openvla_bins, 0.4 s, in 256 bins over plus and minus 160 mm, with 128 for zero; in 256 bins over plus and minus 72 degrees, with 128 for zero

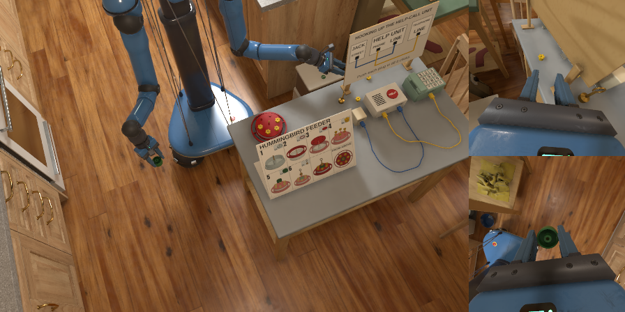R -347 19 1794, 33 58 75, -63 72 -28, 43. L 518 -415 1910, 90 26 35, -11 91 -39, 33. Base. Camera 1690, -7 -42 -91

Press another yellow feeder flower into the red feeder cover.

200 115 122 127 120 113 89 184 123 148 126 134 126 91 128 128 128
